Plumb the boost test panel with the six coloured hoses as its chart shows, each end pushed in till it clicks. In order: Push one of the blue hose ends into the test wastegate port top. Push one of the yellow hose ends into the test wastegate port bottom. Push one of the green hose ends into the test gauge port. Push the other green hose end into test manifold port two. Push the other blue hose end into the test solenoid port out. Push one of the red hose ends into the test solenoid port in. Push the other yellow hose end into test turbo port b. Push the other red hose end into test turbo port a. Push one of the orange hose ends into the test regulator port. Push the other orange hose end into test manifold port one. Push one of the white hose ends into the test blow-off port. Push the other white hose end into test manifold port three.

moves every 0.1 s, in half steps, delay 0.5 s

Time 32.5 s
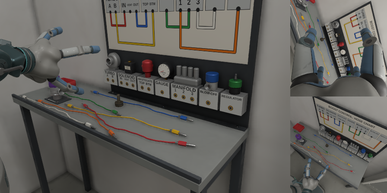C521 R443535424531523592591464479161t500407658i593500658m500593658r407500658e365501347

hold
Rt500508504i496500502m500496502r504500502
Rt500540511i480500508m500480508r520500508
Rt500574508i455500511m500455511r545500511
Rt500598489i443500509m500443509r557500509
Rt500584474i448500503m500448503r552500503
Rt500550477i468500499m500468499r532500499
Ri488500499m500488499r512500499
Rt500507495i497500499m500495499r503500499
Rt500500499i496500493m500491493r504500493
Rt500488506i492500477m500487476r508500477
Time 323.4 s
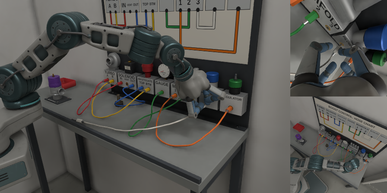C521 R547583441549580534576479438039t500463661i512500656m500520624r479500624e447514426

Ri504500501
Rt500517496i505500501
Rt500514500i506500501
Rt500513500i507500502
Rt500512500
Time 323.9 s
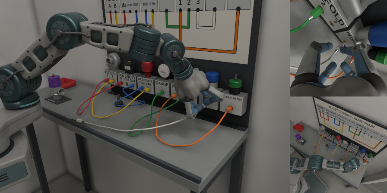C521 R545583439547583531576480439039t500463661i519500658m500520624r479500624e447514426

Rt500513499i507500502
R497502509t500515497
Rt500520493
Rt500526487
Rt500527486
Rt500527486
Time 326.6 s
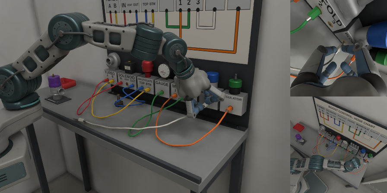C521 R546583440546584530576481438021t500480661i525500658m500520624r479500624e449515426

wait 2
R512496530
R516496534
R521498539
R526498544
R529498550
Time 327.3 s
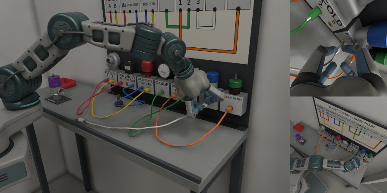C521 R546583440546583530576481437021t500480661i526500658m500520624r479500624e448514426

R534498553499496496500
R535498557
hold
R507508507498500500500 B500500500
hold
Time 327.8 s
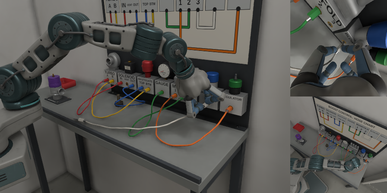C521 R546583440546584530576481438021t500480661i525500658m500520624r479500624e449515426

hold
Rt500518493
R510506510t500522490
Rt500495498i493500501
Rt500491498i491500499
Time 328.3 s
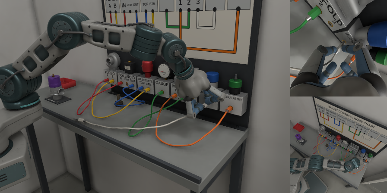C521 R546583440546583530576480438021t500480661i526500659m500520624r479500624e448514426

R510506508t500491498
Rt500491497
Rt500491497i497500500
R500502502500500502500t500486499i497500500
Rt500492502i496500500
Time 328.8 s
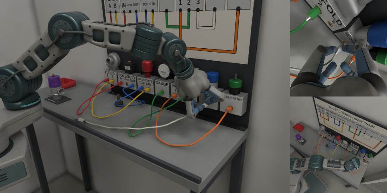C521 R546583440546584530575481437024t500478660i526500660m500520624r479500624e448514426

R498500502t500497503i495500499
Rt500502502i495500499
Ri495500499
Ri495500499
Ri494500499
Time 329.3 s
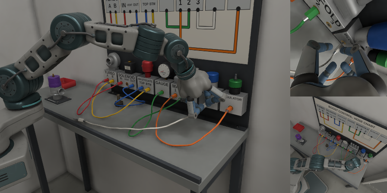C521 R547584440545584530576481438041t500461657i517500658m500520624r479500624e449515426

hold
Ri494500499
R498502498500498498500
R493502495i494500498
R490500492499498496500i494500498
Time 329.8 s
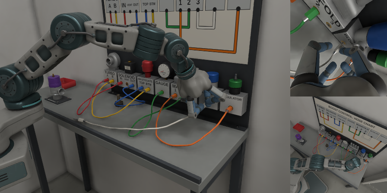C521 R547584441545584530576481438040t500461660i515500659m500520624r479500624e449514426

R490500492501496496500
R492500491i494500499
R495500495i495500499
R496500499i495500499
Ri496500499
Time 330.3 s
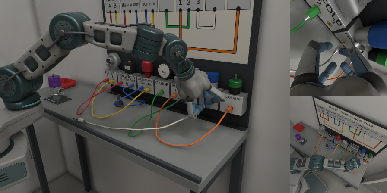C521 R547584440546583530576480438040t500461660i512500659m500520624r479500624e449514426

Ri496500499
Ri496500499
Rt500510498i505500500
Ri507500501
hold
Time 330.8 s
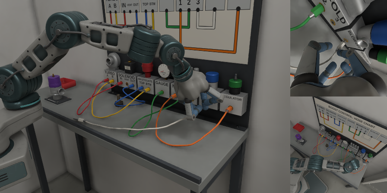C521 R545584438547582531577479439040t500461660i505500658m500520624r479500624e447514425

Rt500503499i506500500
R500500500i505500500
hold
Ri500500498
Ri497500497
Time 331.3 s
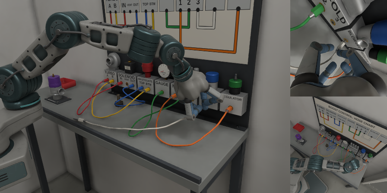C521 R545584438547583531577479439032t500470658i506500657m500520624r479500624e447513425

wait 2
Ri495500496
Ri495500497
hold
Ri497500500
hold
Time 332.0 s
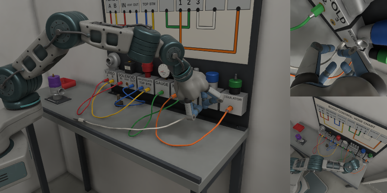C521 R545584438547583531577479439030t500471658i507500654m500520624r479500624e447513425

hold
hold
hold
hold
R498500502
R496500503500500498500
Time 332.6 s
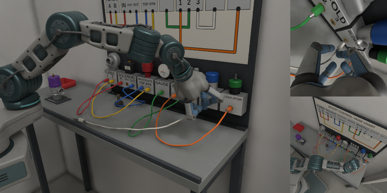C521 R545584438547583531577479439030t500471658i501500652m500520624r479500624e447513425

R494500503
R495498505
hold
R498500502i500500499
Ri501500499
hold
Rt500511500
Rt500509502
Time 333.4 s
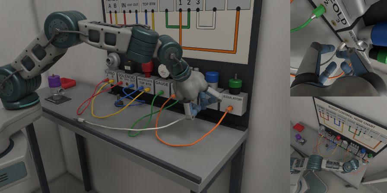C521 R544583439548582531576479439030t500471658i501500652m500520624r479500624e446513426

Rt500509502i500500501
Rt500510501i499500502
Rt500510501i498500501
Rt500512499i498500501
Rt500519494
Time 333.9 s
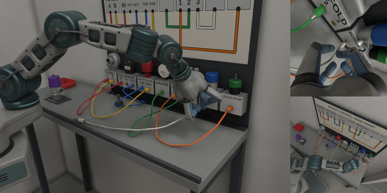C521 R544584439548582531576479439030t500472658i502500651m500520624r479500624e446513426

Rt500527486i500500499
Rt500526487i501500499
hold
Rt500509494
Rt500508494i502500500
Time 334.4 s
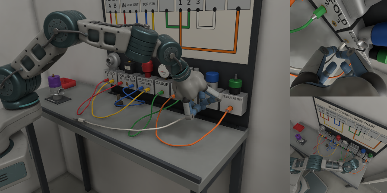C521 R544583439548582531577479439021t500481663i501500652m500520624r479500624e446513426

Rt500509494i503500501
Rt500516491i504500502
Rt500522488i505500504
Rt500526485
hold
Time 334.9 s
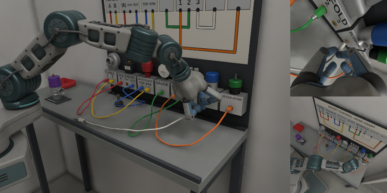C521 R544583439547582531577479439019t500482663i501500651m500520624r479500624e446513426

R503498504
R503496506
R508496509
R511496514t500515494i503500503
R514496520t500521491i502500503
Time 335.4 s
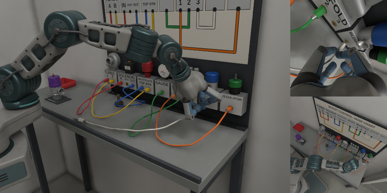C521 R544584439548582531577479439019t500482661i500500650m500520624r479500624e446513426

R518498523t500522490
R521498527t500524487i505500504
R521498529t500526485i510500507
R519496527i514500508
R516496523
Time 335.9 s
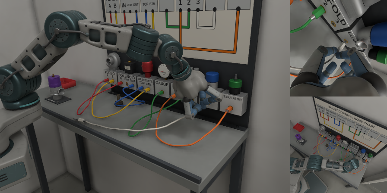C521 R545583439547583531576479439019t500482660i500500649m500520624r479500624e446513426

R518496521
R516494520
R509494515
R504494509t500515493i509500507
R499494504t500521489i512500508
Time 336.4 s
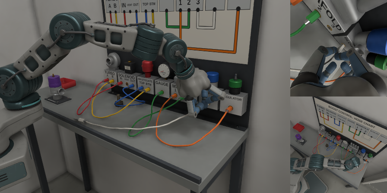C521 R547583442546583531577479439020t500482661i495500647m500520624r479500624e449514427

R496494499t500525487i514500509
R496494499t500526485i514500509
Ri515500509
Rt500526485
hold
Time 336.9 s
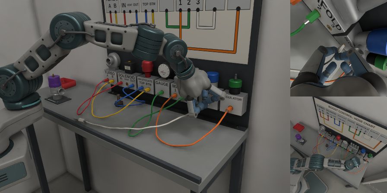C521 R547584442547583531577479440020t500482661i495500647m500520624r479500624e449514427

R498494502t500506497i502500502
Rt500491498i506500505
Rt500491498i507500506
R496496503t500491498i509500506
Rt500490497i510500506
Rt500486500i509500505
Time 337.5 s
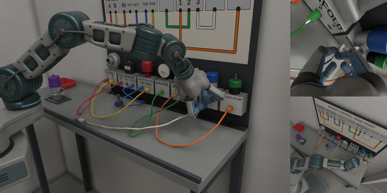C521 R547583442547582531577479439019t500482661i497500648m500520624r479500624e448514427

Rt500490501i507500504
Ri503500502
Rt500499501i499500499
Rt500500501i495500497
Ri492500495
